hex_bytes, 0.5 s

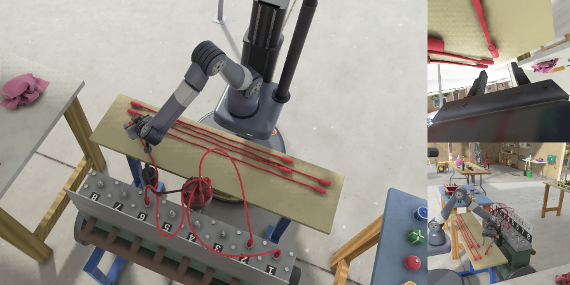R -277 1350 862, -47 63 62, -79 0 -61, 55. Base. Camera 1419, 4 87 50, 100 -4 0

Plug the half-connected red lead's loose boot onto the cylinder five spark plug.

8D67E19198407C7827B97800800800
